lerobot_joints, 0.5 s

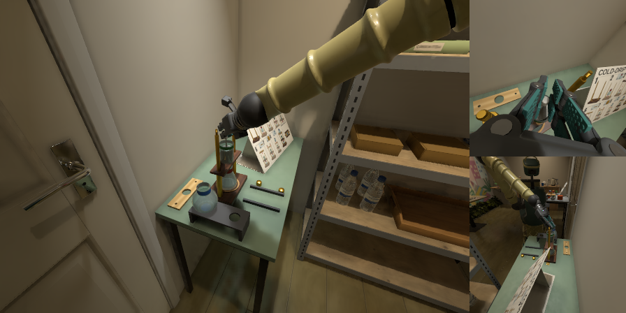R joints 153 19 33 119 55 20 101, 768 -3 978, 74 34 -58, 43 -90 1, 13. Torso joints 404. Head -3 33. Camera 139 -5 1273, 84 -4 -54, -5 -100 0
{"j1.pos": 152.9, "j2.pos": 19.1, "j3.pos": 33.1, "j4.pos": 119.2, "j5.pos": 55.1, "j6.pos": 20.1, "j7.pos": 100.9, "grip.pos": 11, "t1.pos": 404.4, "pan.pos": -3.0, "tilt.pos": 33.0}

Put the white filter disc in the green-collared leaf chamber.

{"j1.pos": 150.6, "j2.pos": 20.4, "j3.pos": 34.4, "j4.pos": 119.8, "j5.pos": 52.5, "j6.pos": 22.3, "j7.pos": 101.9, "grip.pos": 0, "t1.pos": 404.4, "pan.pos": -2.9, "tilt.pos": 33.0}
